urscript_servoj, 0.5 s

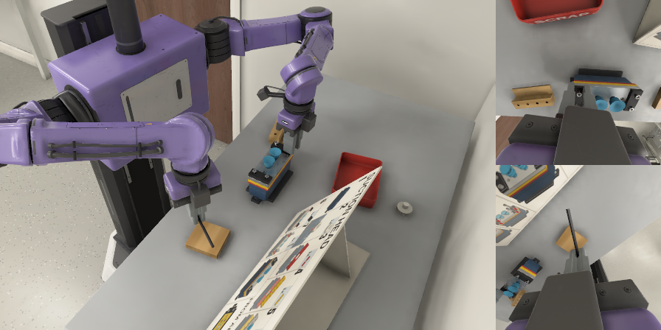R joints 143 42 53 116 97 94 -129, 419 -157 146, -1 0 -100, -37 -93 0, 4. L joints 96 57 96 123 -40 -120 112, 408 180 96, 0 -1 -100, 8 -100 1, 17. Torso joints 636. Base. Camera 820 -467 808, -45 53 -72, 75 66 1
servoj([2.4971, 0.7342, 0.9271, 2.0276, 1.6950, 1.6419, -2.2506]) # right
rq_move(243) # right
servoj([1.6784, 1.0028, 1.6795, 2.1458, -0.6895, -2.0954, 1.9504]) # left
rq_move(209) # left
set_torso([0.636])
set_base([0.000, 0.000, 0.0000])

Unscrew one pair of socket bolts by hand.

servoj([2.4998, 0.7431, 0.9234, 2.0312, 1.6928, 1.6421, -2.2547]) # right
rq_move(255) # right
servoj([1.7239, 0.9957, 1.6689, 2.3179, -0.6596, -2.0670, 2.1144]) # left
rq_move(216) # left
set_base([0.000, 0.000, 0.0027])
